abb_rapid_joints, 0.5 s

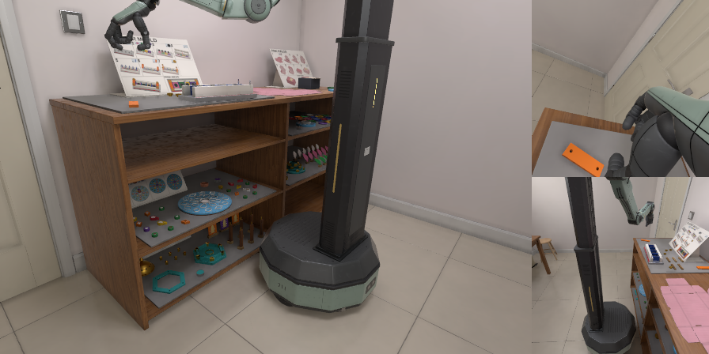R joints -57 37 70 5 -71 -8, 444 636 1074, -1 -1 -100, 42 91 -1, 27, tips 22 25 129, 22 88 130, 8 52 90, -13 48 80. Torso joints 826. Base. Camera -679 1173 1045, 62 -70 -35, -74 -67 2
MoveAbsJ [-57.3,37.4,69.7,5.1,-70.9,-8.0], vmax, fine, tool0;
g_MoveTo 26.6;
Set_thumb [21.8,24.6,128.6];
Set_index [22.2,88.2,130.0];
Set_middle [7.9,52.3,89.6];
Set_ring [-13.3,48.3,80.0];
Set_torso [826.1];
Set_base [0.0,0.0,0.0];

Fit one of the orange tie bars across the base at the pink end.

MoveAbsJ [-57.8,38.9,67.1,4.8,-69.2,-7.5], vmax, fine, tool0;
g_MoveTo 27.1;
Set_thumb [21.8,24.0,128.9];
Set_index [22.2,88.6,130.1];
Set_middle [8.0,52.3,89.9];
Set_ring [-13.3,48.3,80.1];
